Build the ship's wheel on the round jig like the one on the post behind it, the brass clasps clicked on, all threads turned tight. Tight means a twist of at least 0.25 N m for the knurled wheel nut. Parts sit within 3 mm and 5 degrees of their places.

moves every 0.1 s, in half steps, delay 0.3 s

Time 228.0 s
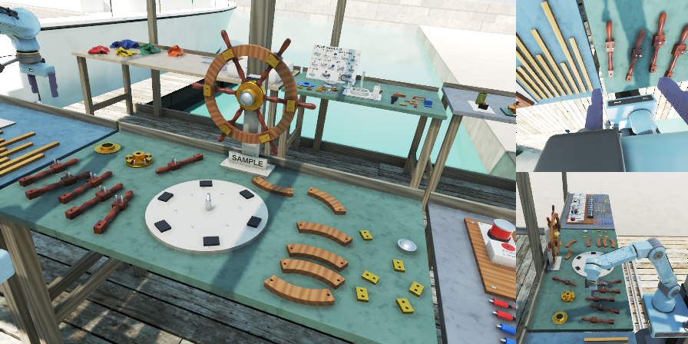C529 R324593529500600500594500466072e317529449

hold
B500497500
B500488500
B500476500
B500464500
B500454500
B500446500
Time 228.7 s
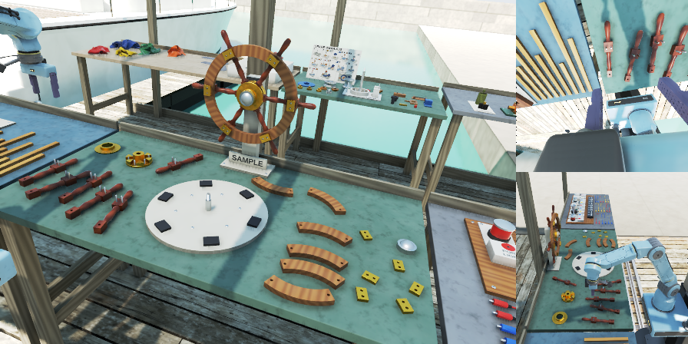C529 R327593528501600500594499466072e319529449

B500441500
B500439499
B500437499
B500439500
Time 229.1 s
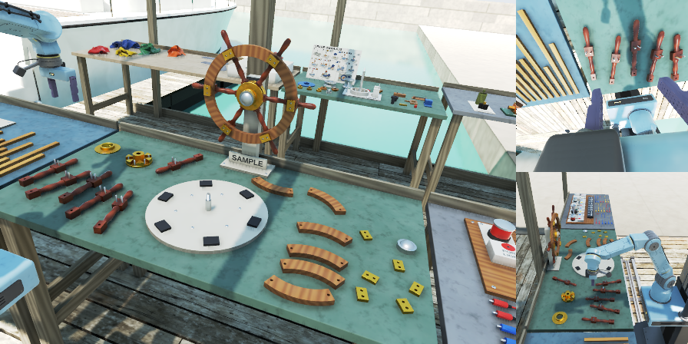C529 R347593521500600500594500466072e337529442

B500443500
B500450500
B500459500
B500470500
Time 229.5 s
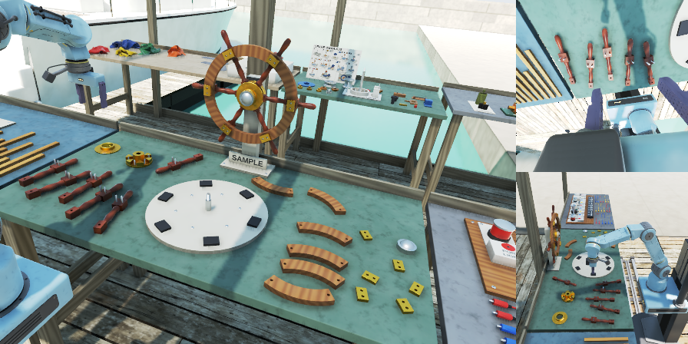C529 R372593512500600500594500466072e362529433

B500482500
B500493500
hold
hold
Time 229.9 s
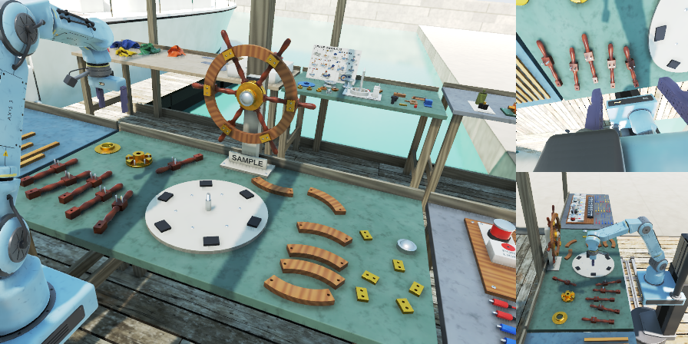C529 R388593506500600500594500466072e380529427

hold
hold
hold
R501494522500494500476
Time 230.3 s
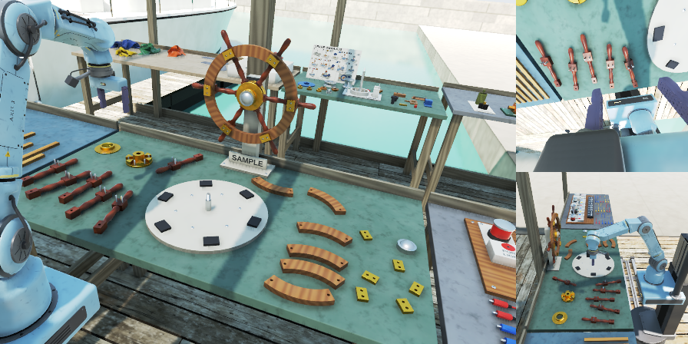C529 R388593506500600500594500466072e381529426

R502490546500488500500
R503494568500482500500
R502496582500476500500
R503500588500474500500
R502514580500472500500
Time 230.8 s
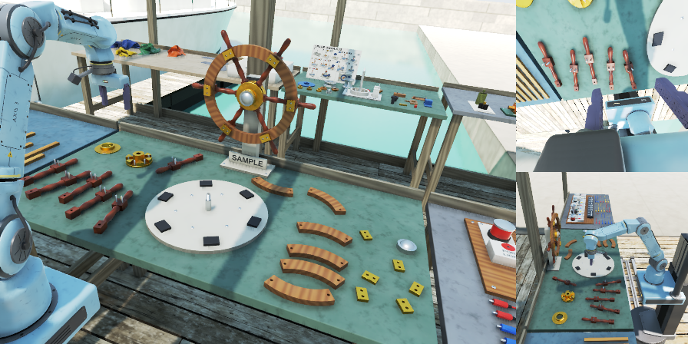C529 R389592511500600500595500470063e381532430

R501526572500472500500
R501534568500472500500
R502556564502468502500
R501592558502460502500
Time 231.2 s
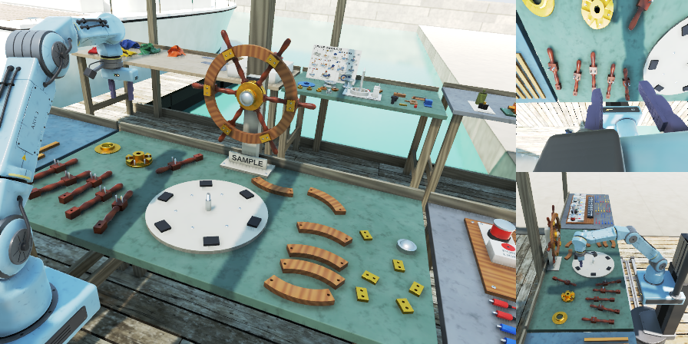C529 R389592529501600500599499489048e384546448

R502620548500456500500
R503634536500458500500
R501628520502468500500
R501620510502482500500
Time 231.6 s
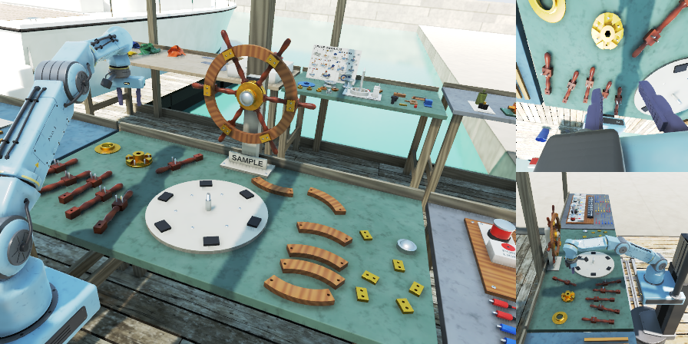C529 R389605542500600500599500514048e386565462

R499598506
R500570502
R500538500
R500518500
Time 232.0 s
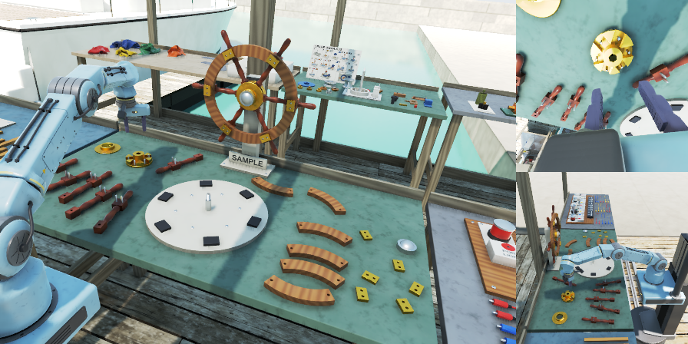C529 R390633548500600500593500537048e387575467

hold
R500502500
hold
hold
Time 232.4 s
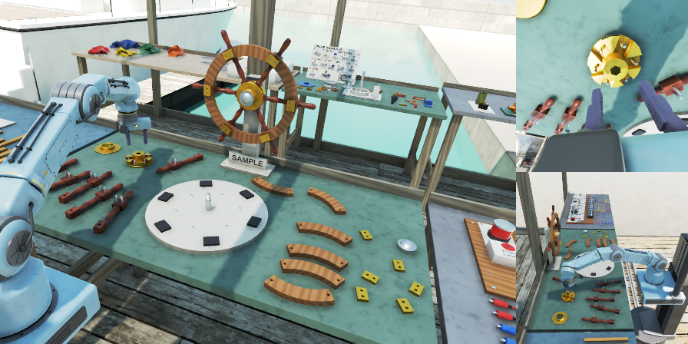C529 R390643548500600500593500537048e388577468

R500510502
R501522504
R501530504
R501528504
R502522504
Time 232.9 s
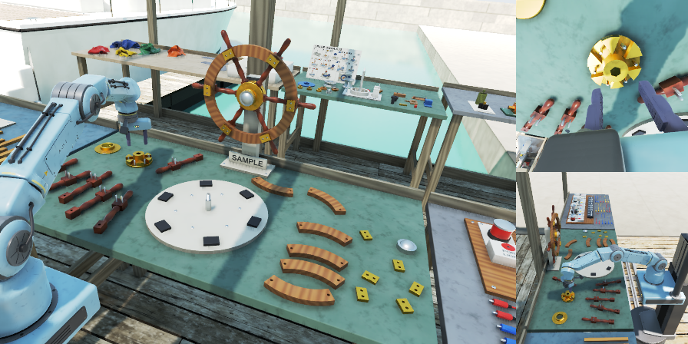C529 R390644548500600500593500537048e388578468

R502516504
R500506502
hold
R500500500
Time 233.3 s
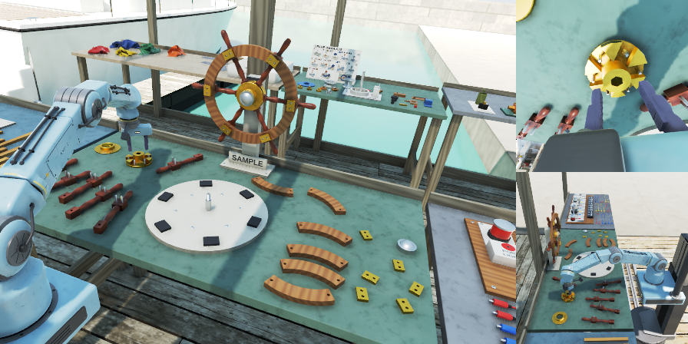C529 R390650549500600500593500537048e388582470

hold
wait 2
R500516502500502500500
R502528502
R502528502500502500500
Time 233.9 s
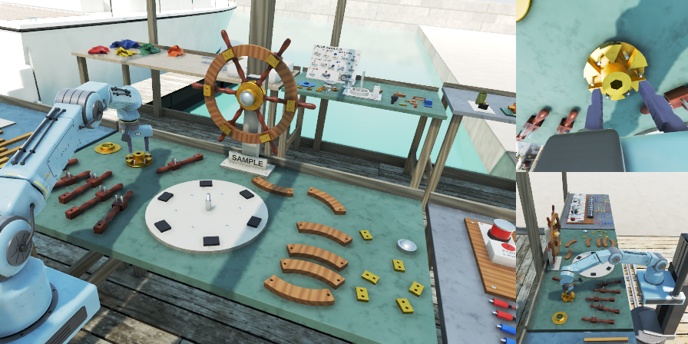C529 R390651549500600500593500537048e388582470

R502514500
R500506500
hold
R500502500500500500460
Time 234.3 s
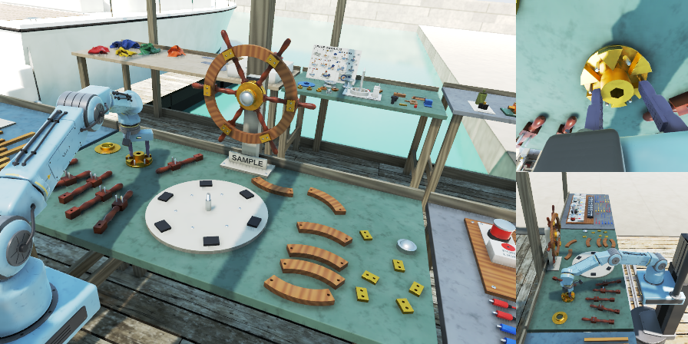C529 R390656550500600500593500536048e388585471

R500502500500500500460
R500502500500500500460
R500500500500500500461
R498500500
hold
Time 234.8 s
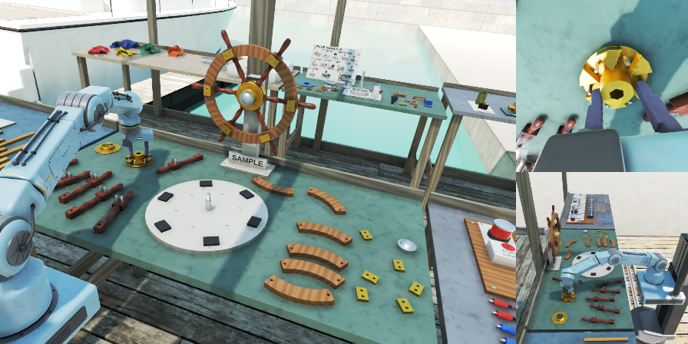C529 R390656550501600500593499536039e388585471

hold
hold
R498482500
R500460498
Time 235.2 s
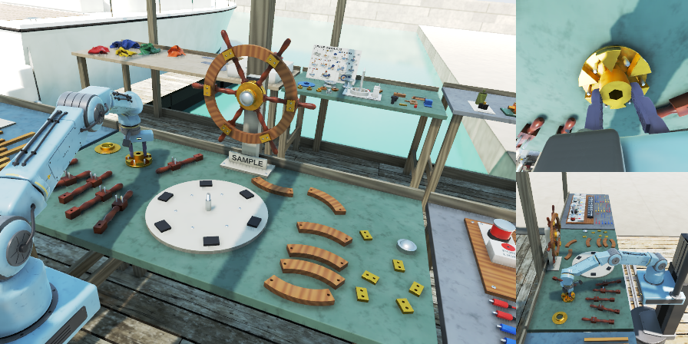C529 R391656550501600500593499536035e388585471

R511416491502504500500
R526376479502510500500
R547378458502516500500
R567408437502520498500
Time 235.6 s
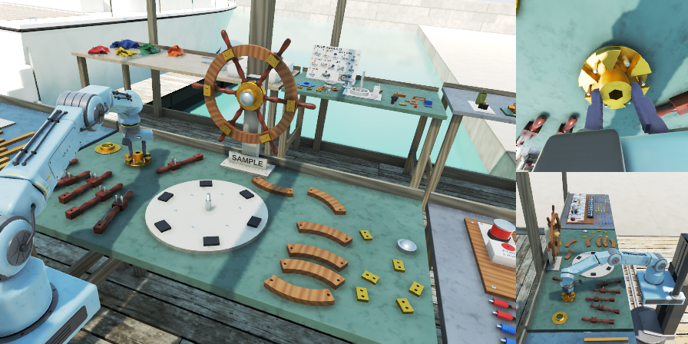C529 R390654550500600499593500536035e388584470

R583446421500522498500
R592470412500524498500
R597486407500526500500
R593490410500526500500
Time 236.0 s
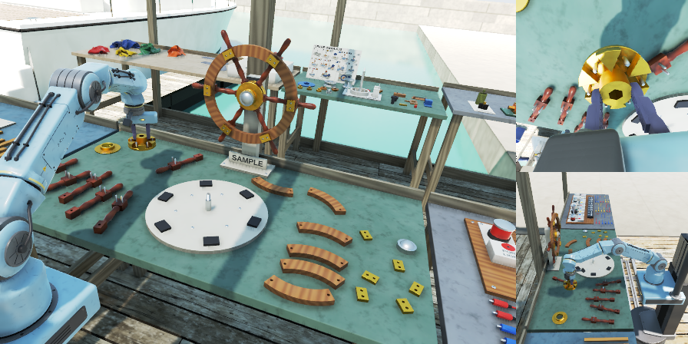C529 R399633541500600500597500526035e392565461

R592490412500526498500
R591490410500526498500
R593492410500526498500
R593492410500526498500
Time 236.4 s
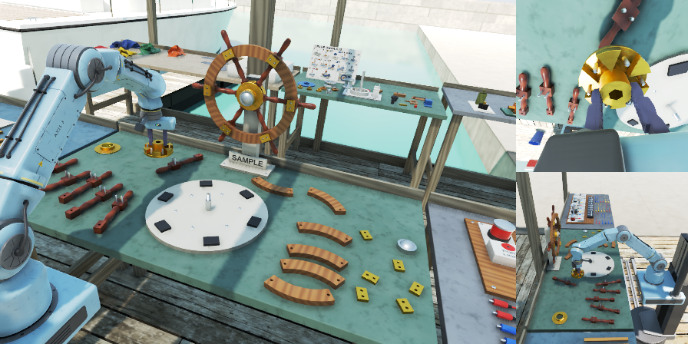C529 R420630522499600500600501507035e402549448

R591492410500524498500
R593492410500524498500
R593494410500522498500
R590498412500520498500
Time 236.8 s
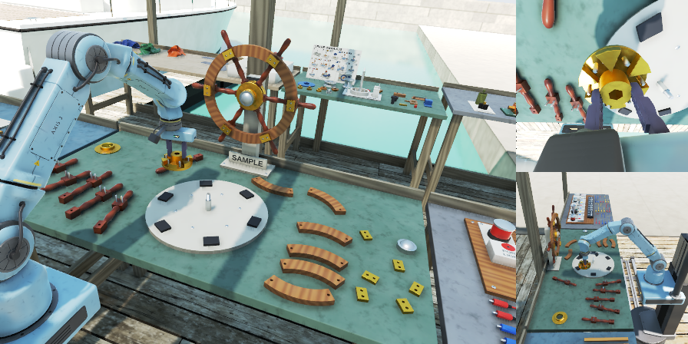C529 R440630503499600500599501487035e409541437

R572502428500516498500
R550506451500510498500
R527510474
R511512489498502498500
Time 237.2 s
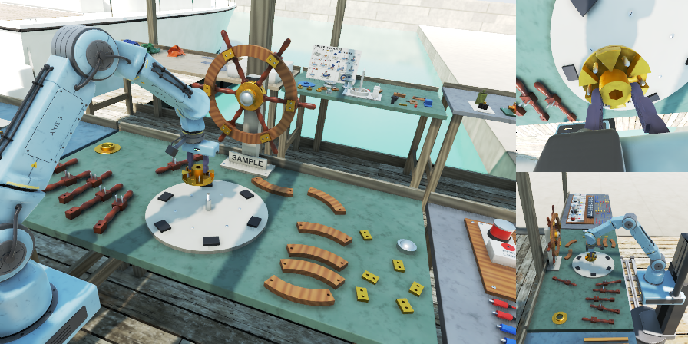C529 R461630483500600501595500470035e417537428

R500506498
R498500500
hold
hold
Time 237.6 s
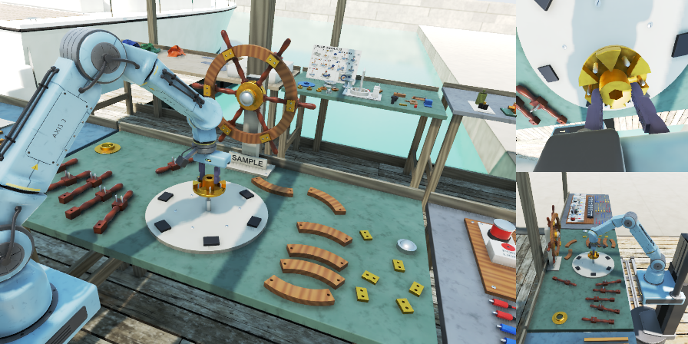C529 R468634476500600500594500466035e422538427

hold
hold
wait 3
R498492500
hold
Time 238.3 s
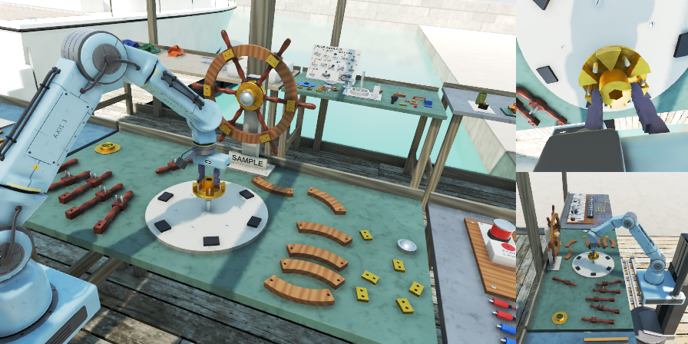C529 R468635476500600500594500466035e422539427

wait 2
R500498498
R498504500500498498500
R498510500
R500514500500500498500
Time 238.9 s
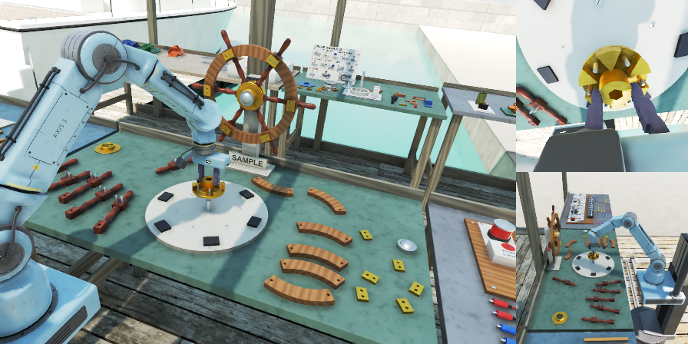C529 R468635477500600500594500466035e421538427

R500522498
R500524498
R500518498
R500510498
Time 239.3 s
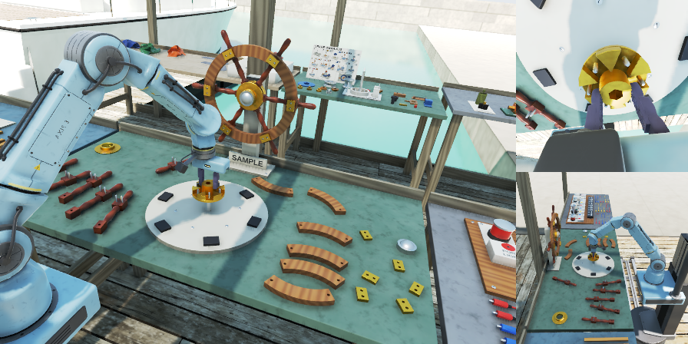C529 R468639477500600500594500466035e422540428

R500504500
R500500500
R500496500
hold
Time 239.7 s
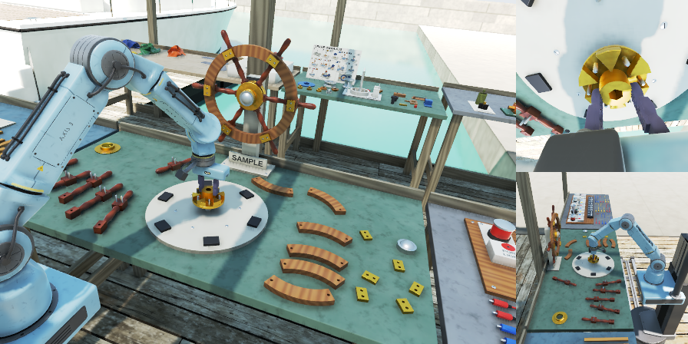C529 R468644476500600500594500466035e424542430

hold
R500508500
R500522500
R500528500
R500524500
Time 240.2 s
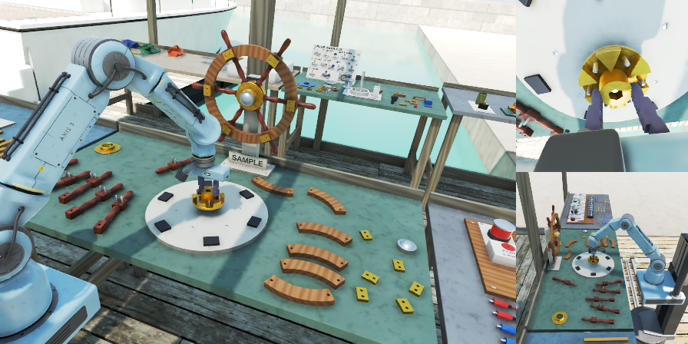C529 R468645477500600500594500466035e424542430

R500516500
R500506500
R500498500
R500502500500500500510
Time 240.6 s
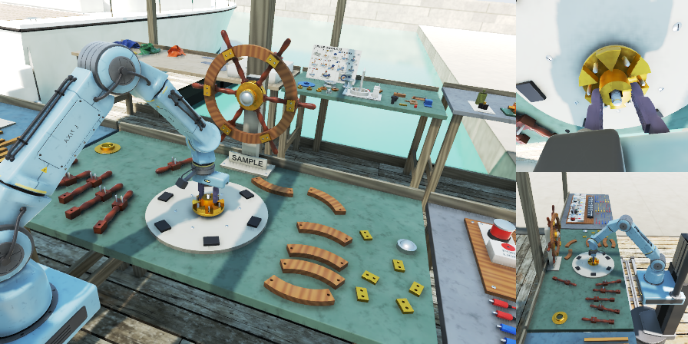C529 R468651477500600500594500466035e426545433

R500502500500500500509
hold
hold
hold
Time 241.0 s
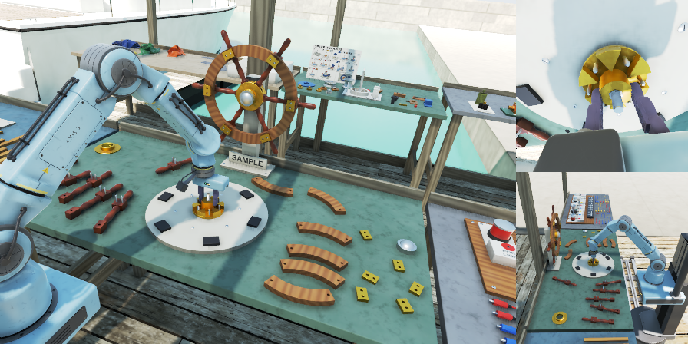C529 R468653477500600500594500466037e427546433

hold
R498498498
R496492499
R496482501
R496470501
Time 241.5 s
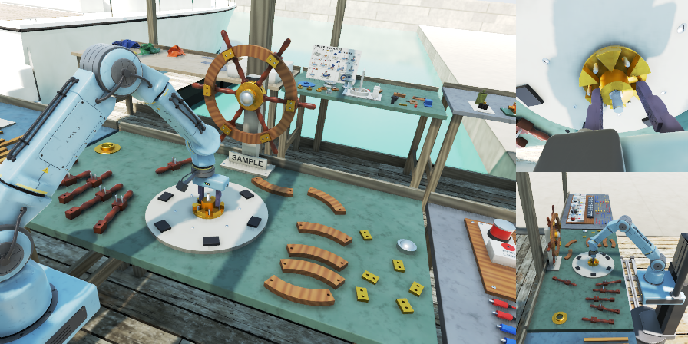C529 R468653477501600500594499466044e427546434

R490450497
R474436489500498500489
R432454472496494501500
R390478460494492503500
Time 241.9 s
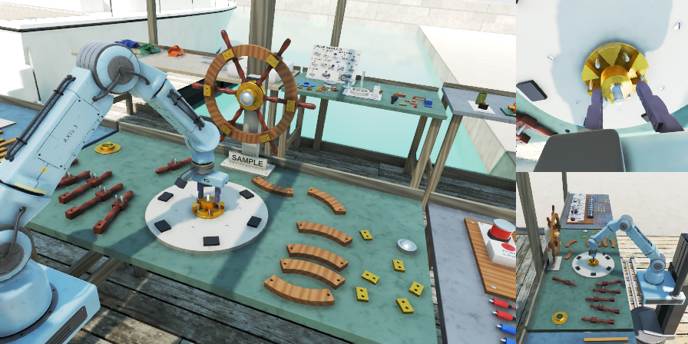C529 R467649477500600500594500466044e425544432

R369492452492490503500
R370496448492488503500
R368500448492488503500
R366500448492488503500
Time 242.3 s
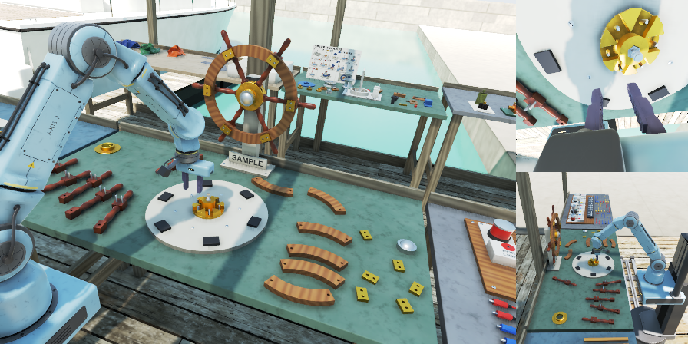C529 R453640471500600498595499469033e415534425

R369502450490488503500
R373508452490488503500
R386524456492490501500
R405536464494492501500
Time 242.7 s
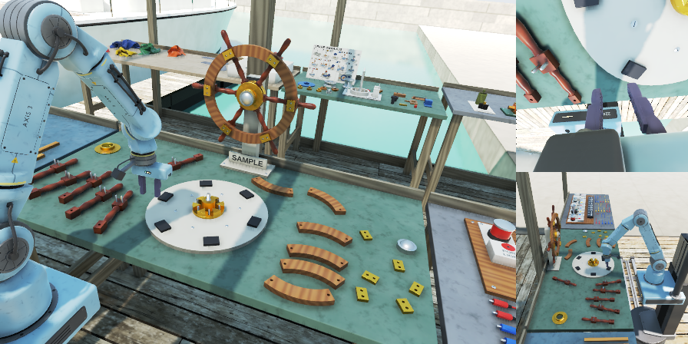C529 R425639460499600493598500478033e401526417

R438542476496494502500
R472538489
R492526497
R496512501500500500500
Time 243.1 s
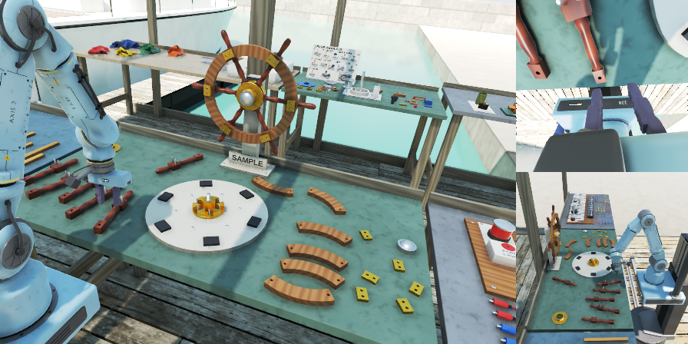C529 R400644450499599487599499486033e391524415

hold
R502500500
hold
R500500500
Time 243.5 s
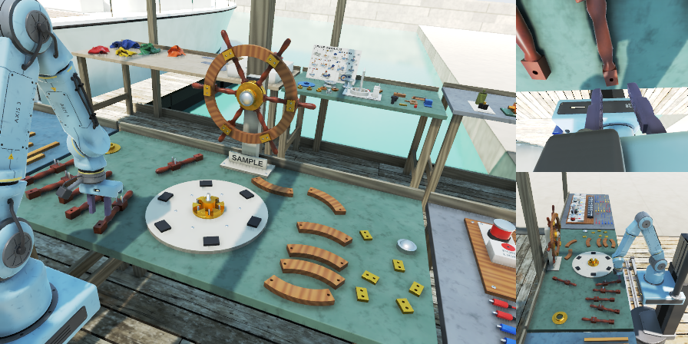C529 R396650448498599486599500487033e390526420

R500502500
R502514498
R503526496500498500500
R503536496
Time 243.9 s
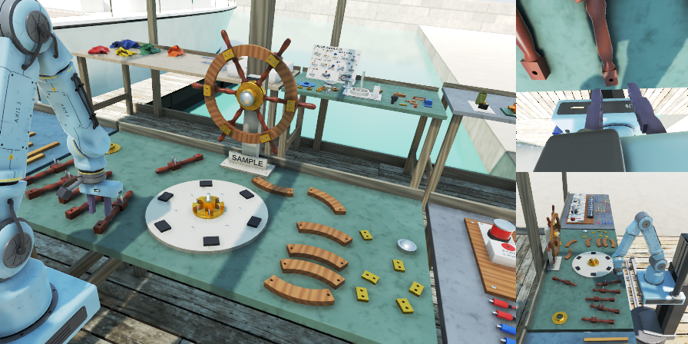C529 R396650448498599486599500487033e390526420

R501538496
R501528496
R501514496
R500504498
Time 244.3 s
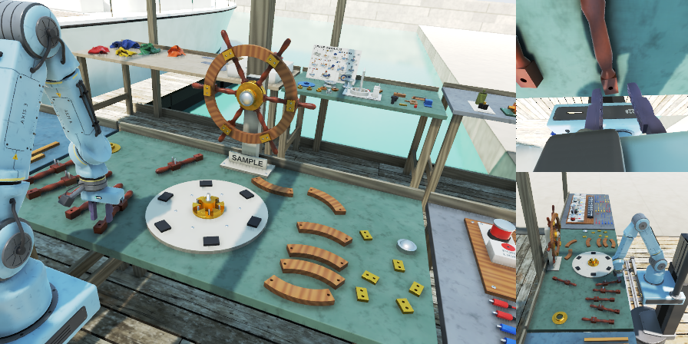C529 R397655447498599486599500488033e391529425

hold
hold
R500500500500500498466
hold
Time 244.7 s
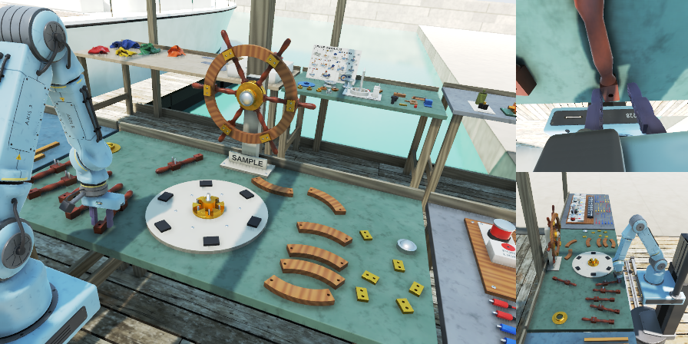C529 R397659447498599486599500488033e392531428

R500500500500500500500
hold
hold
hold
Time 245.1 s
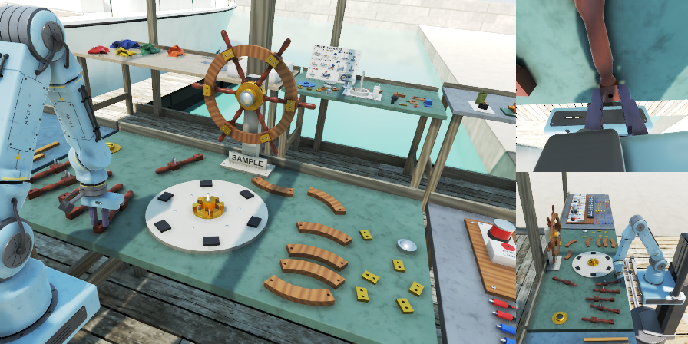C529 R397659447499599486599499488021e392531429

hold
hold
R500486500
R502466502
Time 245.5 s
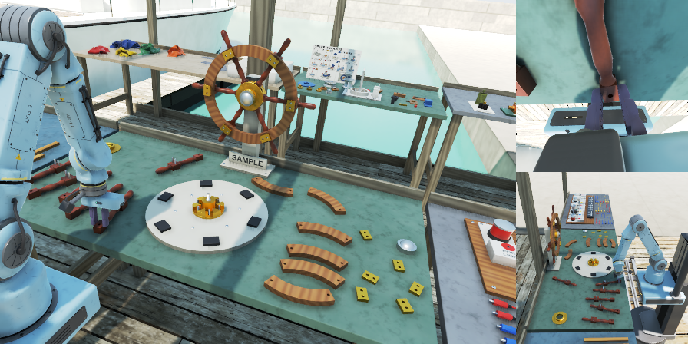C529 R397659447499599486599500488021e392531429

R513428506500506500500
R528400513500512502500
R558404525502518504500
R588426539501524504500
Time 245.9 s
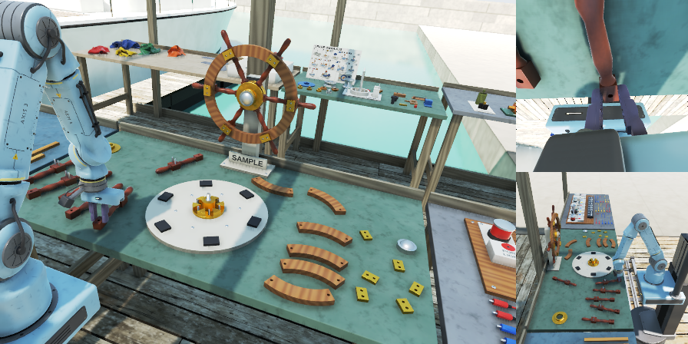C529 R397654447499599486599499487021e391529425

R609460549501528504500
R619484551502530504500e545524539
R624498553502532504500
R622500553502532504500
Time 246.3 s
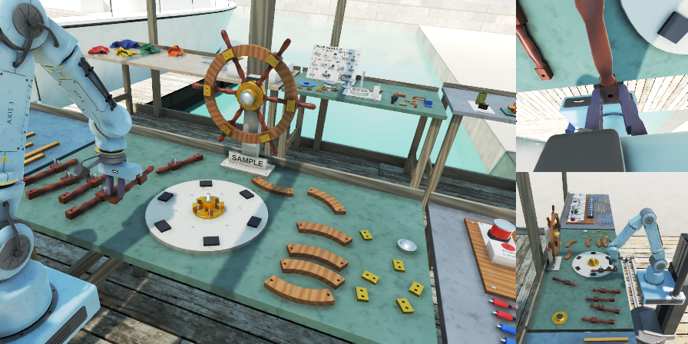C529 R412635454495599487596502472021e394522411

R619500551502532504500
R622500553502534502500
R618502554502532502500
R619504551504530501500
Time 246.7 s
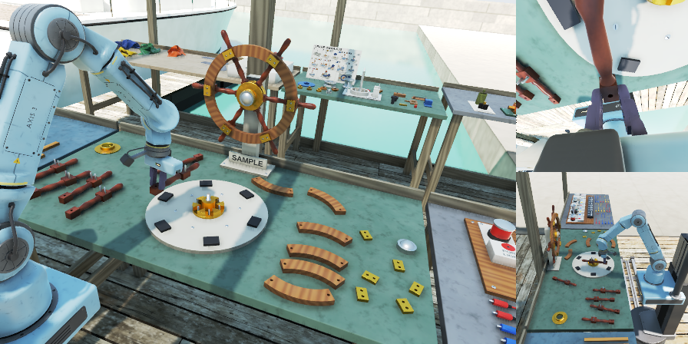C529 R438634465489599490586505450021e405528420

R621514551504528501500
R613524548504524501500
R579540536502516502500
R541552519502510500500
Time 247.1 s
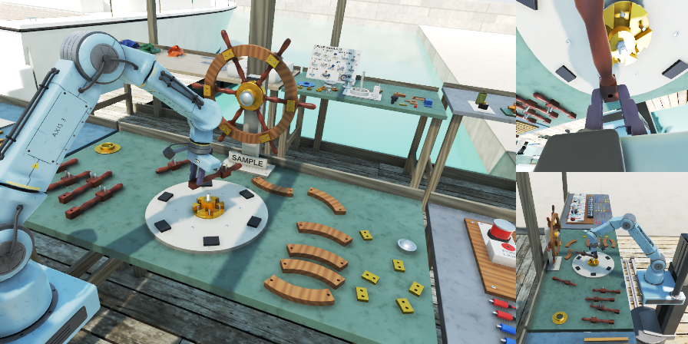C529 R464635477485599495572508431021e419540430

R513546508
R502530502
R500514500
R498506500
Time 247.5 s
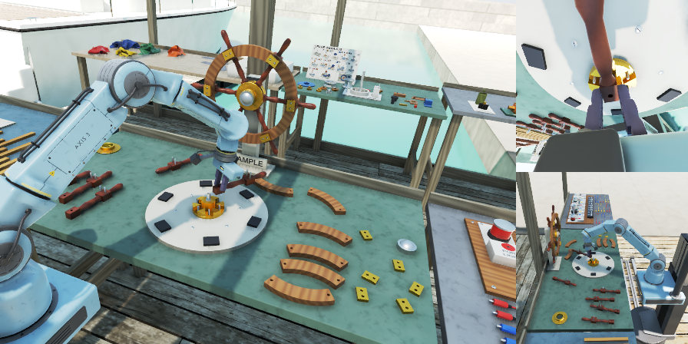C529 R479644483483599498564509424021e432554438

hold
hold
R500500500
hold
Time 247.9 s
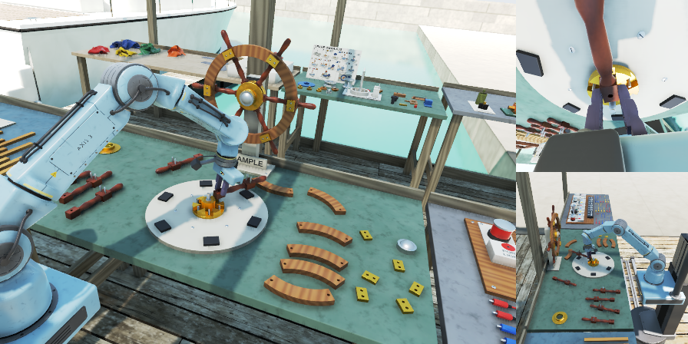C529 R479647484484599498564509424021e433556439

hold
R500502500
R500504498
R500510498
R502514500
R502516500
R500514500498500500500
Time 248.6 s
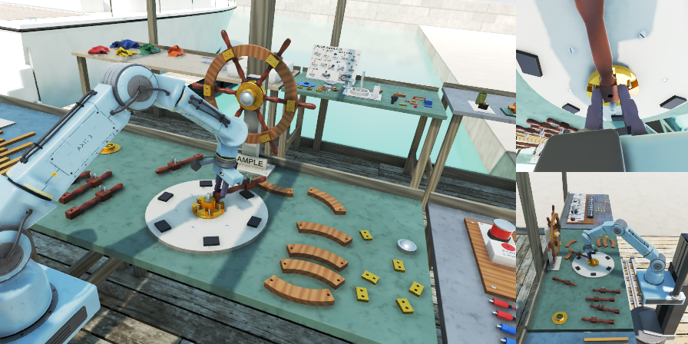C529 R479647483484599498564509424021e433556439

R498514500491500493500
R498514502484500488500
R498508502489500489500
hold
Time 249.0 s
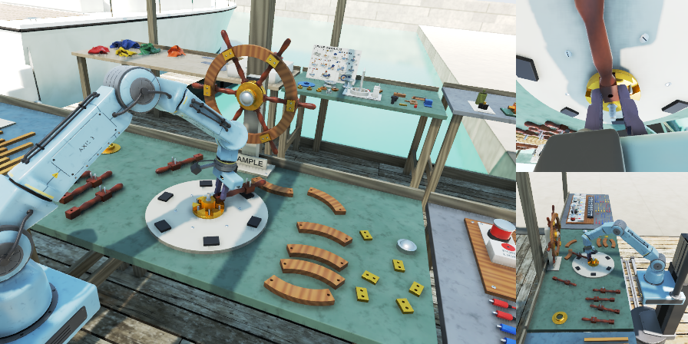C529 R479650483483599498564509424021e434558440

hold
hold
R500506500
R502512500498502500500
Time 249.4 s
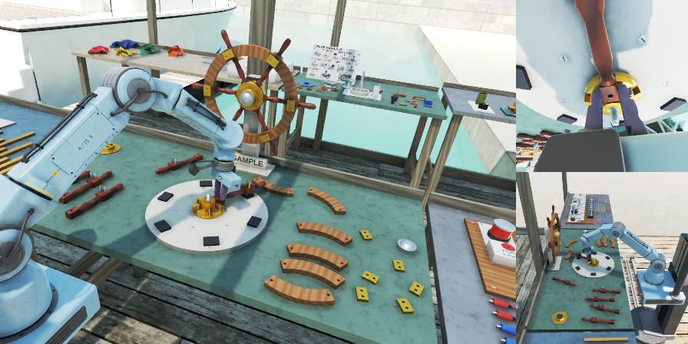C529 R479652484490599491564499423021e431559443

R500512500
R500506500500500500510
R500502500500500500509
hold
hold
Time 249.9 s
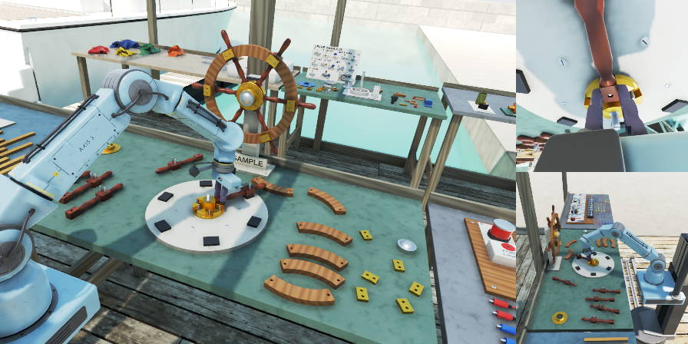C529 R479654484490599490564499423021e431560444

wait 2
R498496500
R498492502
R498482502
R498472502
